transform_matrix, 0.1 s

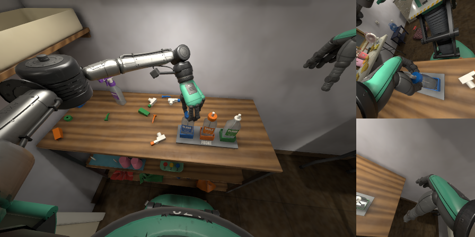R 477 -352 355, 0 0 -100, 98 -18 0, 96, tips 15 -12 123, 21 106 124, 4 106 125, -13 107 122, -28 104 102. L 451 5 167, 0 0 -100, 83 56 0, 28, tips 16 -26 124, 24 -68 125, 6 -70 125, -10 -40 63, -21 -39 57. Base. Camera 127 9 546, 62 8 -78, 11 -99 -1
right matrix: 0.175 0.985 0.001 0.477 0.985 -0.175 -0.004 -0.352 -0.004 0.001 -1.000 0.355; gripper: 0.096; thumb: 0.015 -0.012 0.123; index: 0.021 0.106 0.124; middle: 0.004 0.106 0.125; ring: -0.013 0.107 0.122; little: -0.028 0.104 0.102
left matrix: -0.564 0.826 -0.003 0.451 0.826 0.564 -0.001 0.005 0.001 -0.003 -1.000 0.167; gripper: 0.028; thumb: 0.016 -0.026 0.124; index: 0.024 -0.068 0.125; middle: 0.006 -0.070 0.125; ring: -0.010 -0.040 0.063; little: -0.021 -0.039 0.057
base: 0.000 0.000 0.000

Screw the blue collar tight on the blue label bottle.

right matrix: 0.175 0.985 0.001 0.477 0.985 -0.175 -0.004 -0.352 -0.003 0.002 -1.000 0.355
left matrix: -0.404 0.915 -0.003 0.450 0.915 0.404 -0.001 0.005 0.001 -0.003 -1.000 0.168; gripper: 0.013; thumb: 0.018 -0.055 0.113; index: 0.021 -0.053 0.121; middle: 0.006 -0.056 0.120; ring: -0.009 -0.040 0.060; little: -0.020 -0.040 0.055
